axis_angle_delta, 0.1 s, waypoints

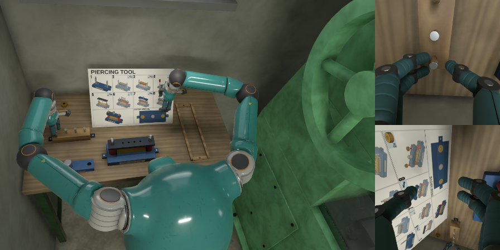R 526 -136 206, 33 6 -94, -94 16 -31, 60, tips 0 -39 145, 12 38 147, -12 38 146. L 579 357 72, 1 -1 -100, -99 16 -1, 23, tips 0 20 146, 12 -19 147, -12 -20 147. Base. Camera -326 287 1216, 52 -37 -77, -38 -91 18

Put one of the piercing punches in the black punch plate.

right position: 0.0 0.0 -0.2; rotation: -0.88 0.46 -0.16 0.6; gripper: 6.1; thumb: 0.0 0.0 0.0; index: 0.0 0.1 0.0; middle: 0.0 0.1 0.0
left position: 0.0 0.0 0.1; rotation: -0.04 -0.43 0.90 0.5; gripper: 2.3; thumb: 0.0 0.0 0.0; index: 0.0 0.0 0.0; middle: 0.0 0.0 0.0
